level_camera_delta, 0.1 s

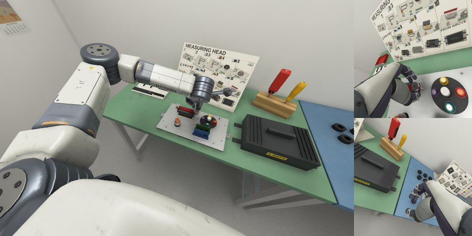R 554 318 62, 0 100 0, 57 0 82, 28, tips 15 26 125, 24 68 125, 7 68 125, -10 40 66, -21 40 60. L 99 432 435, 1 100 0, 3 0 -100, 33, tips 15 -23 124, 24 -71 125, 6 -71 125, -10 -40 66, -21 -39 59. Base. Head 23 49. Camera 506, 0 76 66, 100 0 0

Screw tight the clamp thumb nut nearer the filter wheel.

R500500500500500500501t500500500i500500500m500500500l500500500 L500501500499443501501t501500500i500500500m500500500r500500500l500500500 B500500500 E499500
